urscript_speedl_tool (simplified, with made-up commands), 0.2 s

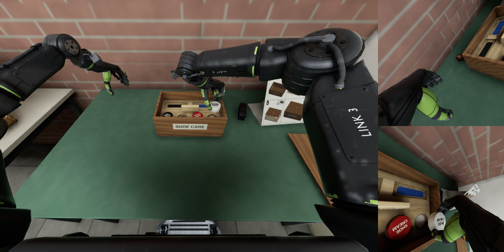R 112 359 446, 30 93 -23, 63 -1 78, 43, tips 15 17 124, 24 73 125, 6 75 126, -10 42 56, -22 42 51. L -329 329 527, 0 100 0, -42 0 -91, 75, tips 15 -2 125, 21 -92 125, 4 -92 125, -13 -92 122, -27 -92 108. Base. Head 0 49. Camera 529, 0 75 66, 100 0 0

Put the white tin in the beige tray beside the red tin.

right: speedl(in_tool([-0.010, 0.002, 0.004, 0.00, 0.00, 0.00]), a=5)
right: rq_move(181)
right: set_thumb([0.000, 0.000, 0.000])
right: set_index([0.000, 0.000, 0.000])
right: set_middle([0.000, 0.000, 0.000])
right: set_ring([0.000, 0.000, 0.000])
right: set_little([0.000, 0.000, 0.000])
left: speedl(in_tool([0.000, 0.000, 0.000, 0.00, 0.00, 0.00]), a=5)
left: rq_move(55)
left: set_thumb([0.000, 0.000, 0.000])
left: set_index([0.000, 0.000, 0.000])
left: set_middle([0.000, 0.000, 0.000])
left: set_ring([0.000, 0.000, 0.000])
left: set_little([0.000, 0.000, 0.000])
set_base([0.000, 0.000, 0.00])
set_head([0.00, 0.00])
